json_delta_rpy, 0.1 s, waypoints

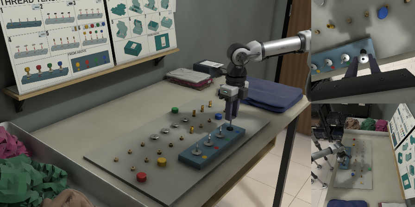R 578 -82 95, 0 0 -100, 10 -100 0, 31. Base. Camera -42 793 597, 70 -59 -40, -64 -77 0

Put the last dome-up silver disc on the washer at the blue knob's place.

{"arm": {"position": {"x": 0.0, "y": 0.0, "z": -0.9}, "rotation": {"roll": 0.1, "pitch": -0.1, "yaw": 0.8}, "grip": 0.23}, "base": {"forward": 0.3, "left": -0.3, "turn_left": 0.0}}
